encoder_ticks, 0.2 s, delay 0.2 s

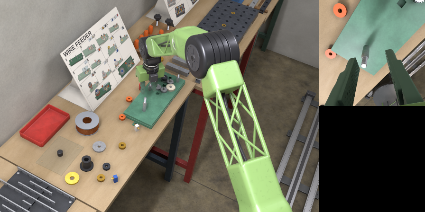R joints 9 54 77 0 49 0, 1013 -144 123, 0 0 -100, -15 -99 0, 42. Torso joints 717. Base. Camera -18 574 1352, 55 -42 -72, -53 -85 9
2146,2659,2923,2045,2608,2047,42,717,0,0,2048

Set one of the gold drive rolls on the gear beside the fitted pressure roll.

2093,2619,3049,2045,2522,2091,42,717,0,0,2048
